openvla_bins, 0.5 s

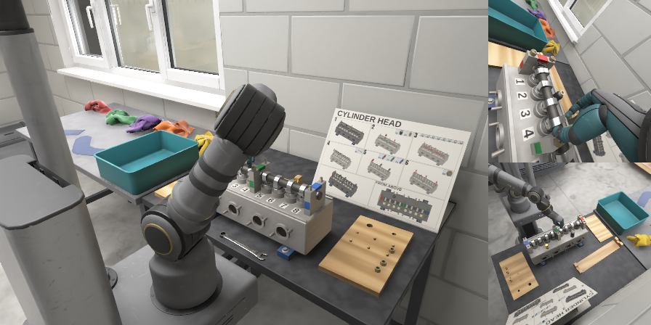R 23 -3 1005, 5 90 44, 15 -44 88, 14, tips 18 21 105, 13 58 105, 5 36 62. Base. Camera 1433, -5 -90 -44

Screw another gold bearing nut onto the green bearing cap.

135 129 125 128 128 128 37 124 128 128 128 128 128 128 128 128 128 128 128
